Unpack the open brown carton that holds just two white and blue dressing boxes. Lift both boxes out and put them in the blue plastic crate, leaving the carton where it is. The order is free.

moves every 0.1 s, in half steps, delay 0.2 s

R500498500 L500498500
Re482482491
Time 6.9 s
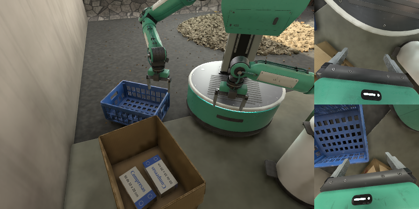C540 R498641450501600500594499467110e483565539 L580638404500600500594500467110e668590376

Re456454477
Re442436467
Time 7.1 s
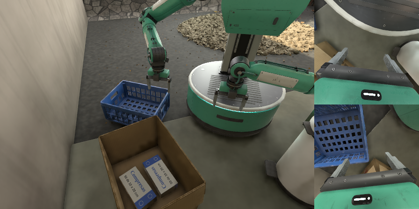C540 R498641450501600500594499467110e483565539 L580637404500600500594500467110e668590376

Re444434463
Re451438458
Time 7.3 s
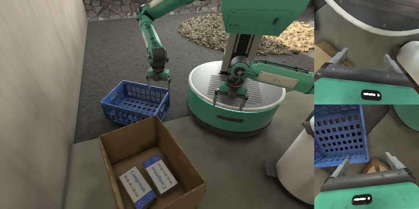C540 R498641450501600500594499467110e475556535 L580638404500600500594500467110e668590376

Re455440458
Re463448459
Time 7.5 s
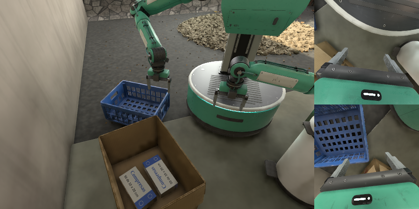C540 R498641450501600500594499467110e469549530 L580637404500600500594500467110e668590376

Re470456462
Re476464468
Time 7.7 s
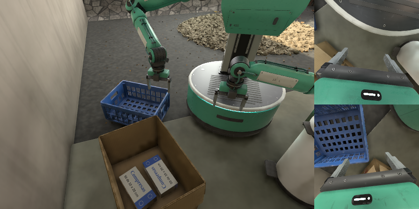C540 R498641450501600500594499467110e467546528 L580637404500600500594500467110e668590376

Re481470472
Re486476476
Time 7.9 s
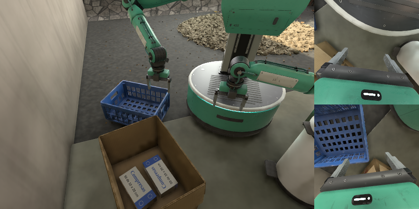C540 R498641450501600500594499467110e464541524 L580638404500600500594500467110e668590376

Re489482481
Re491484482
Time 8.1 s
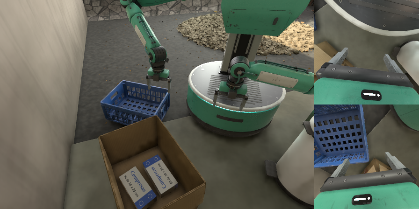C540 R498641450501600500594499467110e461537521 L580637404500600500594500467110e668590376

hold
Re493488490
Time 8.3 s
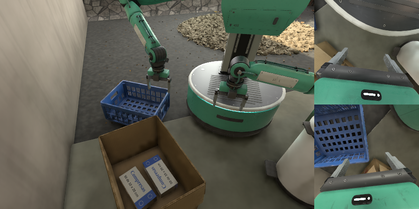C540 R498641450501600500594499467110e460535519 L580638404500600500594500467110e668590376

R501498502
hold
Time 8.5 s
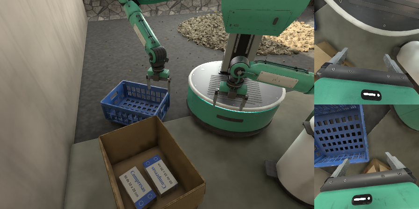C540 R498641450501600500594499467110e460534517 L580637404500600500594500467110e668590376

hold
hold
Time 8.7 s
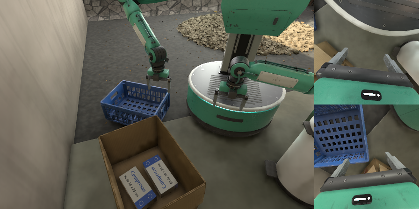C540 R498641450501600500594499467110e459533516 L580637404500600500594500467110e668590376

R498498489498498501500 L498494494
R495498474498494501500 L496486483
R490498452497488499500 L491476468
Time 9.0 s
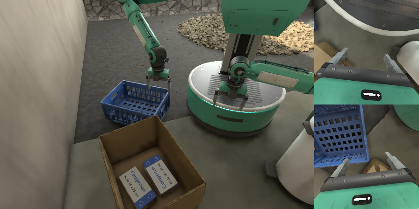C540 R498641450501600500594499467110e459533516 L580637404500600500594500467110e668590376

R483498432494482499500 L485466452
R478498413493478500500 L478454438
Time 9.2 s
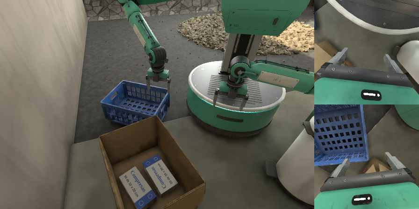C540 R497641447501600499595499469110e459535516 L579636403500600500594500467110e668590375

R475498401493476500500 L475446430
R473500395493474500500 L473444424
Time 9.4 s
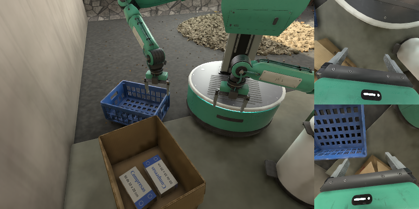C540 R495641440501600497597498475110e460540514 L578633397500600500594500467110e667587373

R474500392492474498500 L474444421e480456466
R475502394490474499500 L474442421e478454467
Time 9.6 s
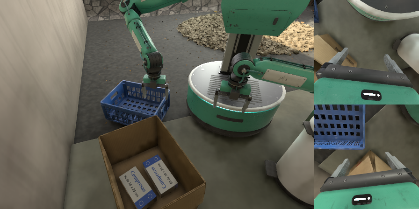C540 R492641426502600494599497487110e462551508 L574625388500600501594500467110e664582368

R473504395491474501500 L475442423e476456471
R475508397493474500500 L473442424
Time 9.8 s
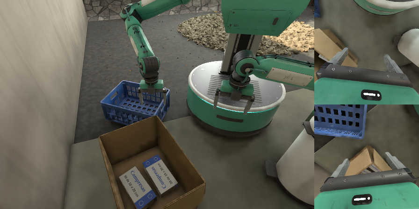C540 R489642414504600491600496497110e463558502 L571619379500600501594500467110e661577365

R475508397491474501500 L473442424
R475510397491474501500 L475446426
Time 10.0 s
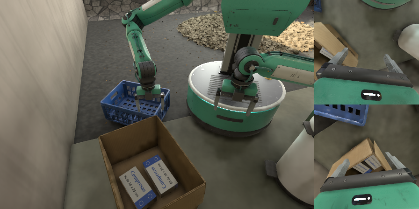C540 R486642402505599489600496508110e465564494 L568613370500600501594500467110e659572362

R476514396490474499500 L478450431
R475516397490474499500 L481456443
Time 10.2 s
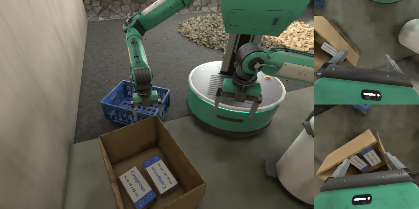C540 R484643393506599487599496515110e466567490 L566608364500600501594500467110e657569360

R473516398491474501500 L486464457
R476520398493474500500 L490476471
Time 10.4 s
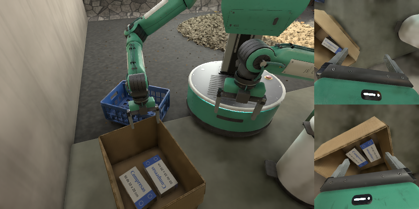C540 R480646379509598484596496528110e470573476 L563602354500600501594500467110e653563358

R477522400493474500500 L495486482
R475522401491476501500 L499492491
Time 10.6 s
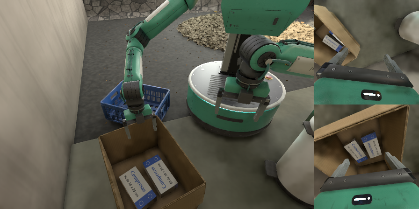C540 R478647370510598482593497536110e472574471 L561599350500600501594500467110e652562357

R476522406491478501500
R480520422494480502500
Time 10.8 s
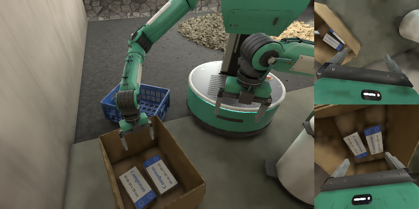C540 R475650359513597481589497545110e476576460 L560598348500600501594500467110e651561357

R483514439494484502500
R488510457496490501500
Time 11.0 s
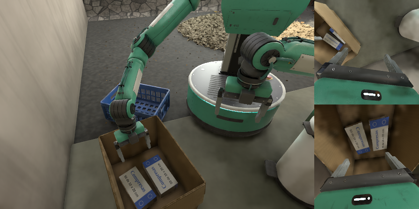C540 R473653348515597479585498553110e481576448 L560597348500600500594500467110e651560357

R493506476498494501500
R496500491
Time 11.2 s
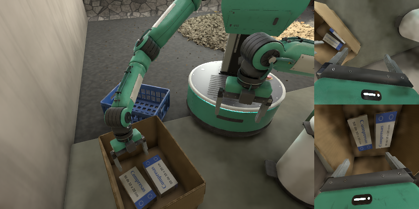C540 R471655339517596478580499559110e488574436 L560597348500600500594500467110e651560357

hold
hold
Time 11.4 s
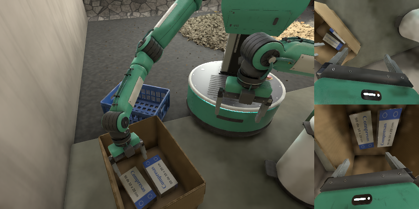C540 R470655337517596478579499561110e489574434 L560597348500600500594500467110e651560357

hold
hold
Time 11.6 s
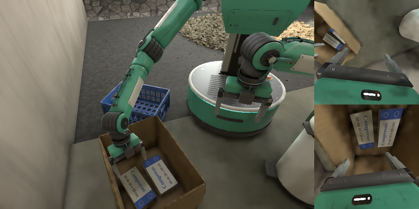C540 R470655337517596478579500561110e489573433 L560597348500600500594500467110e651560357

hold
R501494502
R502494503 L503496501
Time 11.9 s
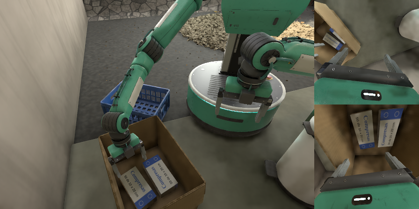C540 R470655337517596478579500561110e489574433 L560597348500600500594500467110e651560357

hold
hold
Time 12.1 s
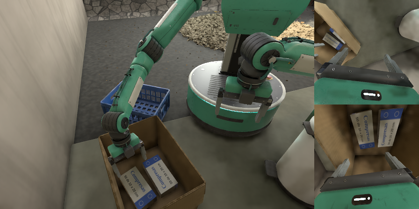C540 R470655337517596478579500561110e489574434 L560597348500600500594500467110e651560357

hold
R500500500 L501502502
R500508500e499506496 L501510502e501508497
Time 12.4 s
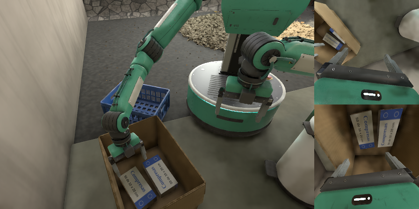C540 R470655337517596478579500561110e489574434 L561597348500600500594500467110e651560356

R501520502e499520498 L500522500e501520497
R501532502e502536499 L500534500e500536500
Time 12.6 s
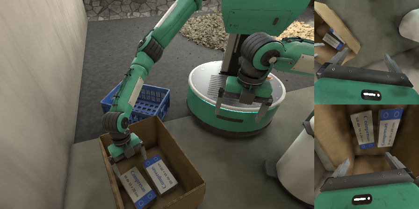C540 R470656337517596478579500561110e489574434 L561598348500600500594500467110e651561357

R502542499e506542494 L501542502e499544503
R500550500e509546492 L503552501e499550503
